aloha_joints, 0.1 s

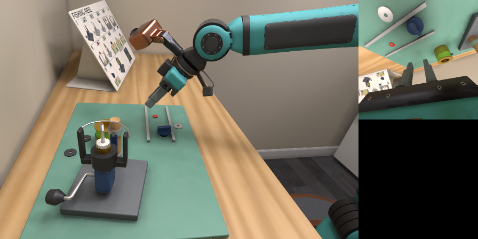R joints 39 -1 105 1 40 -1, 615 -442 107, 47 -36 -81, 62 78 1, 27. Base. Camera 881 82 408, -49 -70 -52, -85 51 11
[0.676, -0.023, 1.832, 0.014, 0.698, -0.013, 0.24, 0.000, 0.000, 0.000]

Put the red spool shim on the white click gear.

[0.754, -0.007, 1.875, -0.001, 0.633, 0.004, 0.24, 0.000, 0.000, 0.000]
